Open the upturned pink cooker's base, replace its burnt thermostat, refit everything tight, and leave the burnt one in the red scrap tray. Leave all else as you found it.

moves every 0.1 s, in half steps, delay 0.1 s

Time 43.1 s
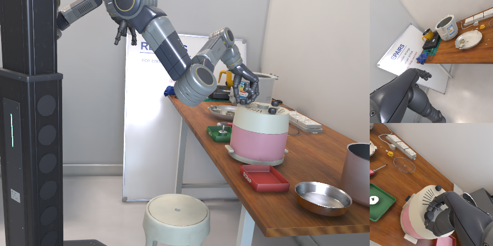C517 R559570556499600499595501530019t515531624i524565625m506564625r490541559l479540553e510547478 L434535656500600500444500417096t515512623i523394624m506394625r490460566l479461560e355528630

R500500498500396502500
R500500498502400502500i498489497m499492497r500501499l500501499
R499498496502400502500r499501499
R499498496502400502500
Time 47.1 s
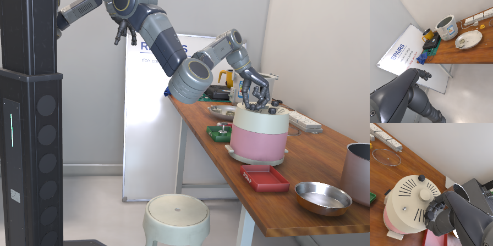C517 R565571539500600500600500508018t515531624i524564625m505564624r490542556l478542551e507543469 L434535656500600500444500417096t515512623i523394624m506394625r490460566l479461560e355528630

R498500498500502500500
hold
hold
Rt501512497i499493498m501495499
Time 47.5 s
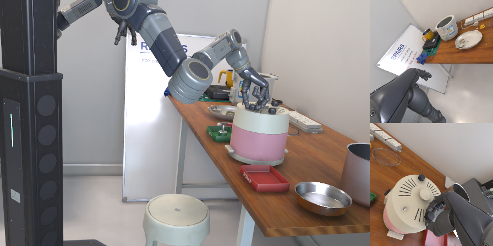C517 R565571539500600499600500507018t514531624i524563625m505563624r490543556l478542551e507543469 L434535657500600500444500417096t515512623i523394624m506394625r490460566l479461560e355528630

Rt500504499i500498499m500498499
Rt500499500i500501500m500501500
Rt500498500i500502500m499502500
Rt500497500i500503500m500503500
Rt500496500i500504500m500504500
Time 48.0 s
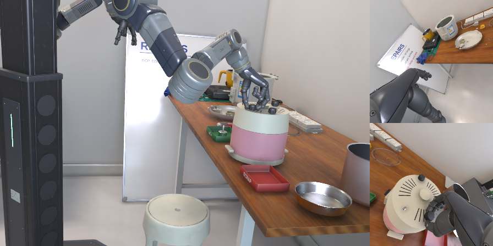C517 R565571539500600499600500507022t514529624i524565625m505565625r490543556l478542551e507543469 L434535657500600500444500417096t515512623i523394624m506394625r490460566l479461560e355528630

Rt501495500i500505500m501506500r500498503l501498502
Rt501496500i499504500r501497504l500499503
Rt501497500i499503500r500498506l501498505
Rl500500504
